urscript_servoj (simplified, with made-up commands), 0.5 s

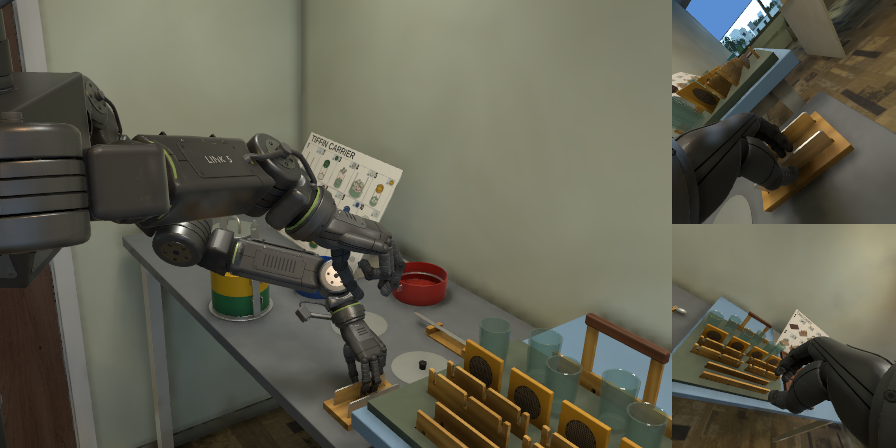R joints 120 49 -120 121 54 -53 76, 544 -142 420, 20 4 -98, 96 21 21, 19, tips 13 24 105, 20 55 106, 6 55 106, -8 33 56, -18 33 50. L joints 25 20 -17 57 65 -56 -69, 552 210 37, 5 -7 -100, -57 82 -8, 18, tips 13 -24 104, 20 -55 105, 6 -55 105, -8 -34 56, -18 -32 50. Torso joints 885. Base. Camera 503 -918 820, 0 93 -38, 100 1 2
right: servoj([2.0930, 0.8565, -2.0902, 2.1064, 0.9467, -0.9170, 1.3255])
right: rq_move(196)
right: set_thumb([0.013, 0.024, 0.105])
right: set_index([0.020, 0.055, 0.106])
right: set_middle([0.006, 0.055, 0.106])
right: set_ring([-0.008, 0.033, 0.056])
right: set_little([-0.018, 0.033, 0.050])
left: servoj([0.4277, 0.3543, -0.2975, 0.9971, 1.1373, -0.9842, -1.2004])
left: rq_move(197)
left: set_thumb([0.013, -0.024, 0.104])
left: set_index([0.020, -0.055, 0.105])
left: set_middle([0.006, -0.055, 0.105])
left: set_ring([-0.008, -0.034, 0.056])
left: set_little([-0.018, -0.032, 0.050])
set_torso([0.885])
set_base([0.000, 0.000, 0.0000])

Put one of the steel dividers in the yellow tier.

right: rq_move(197)
left: servoj([0.4275, 0.3541, -0.2981, 0.9980, 1.1353, -0.9830, -1.1983])
left: rq_move(223)
left: set_thumb([0.013, -0.028, 0.104])
left: set_index([0.020, -0.051, 0.105])
left: set_middle([0.006, -0.051, 0.105])
left: set_ring([-0.009, -0.034, 0.056])
set_base([0.000, 0.000, 0.0004])
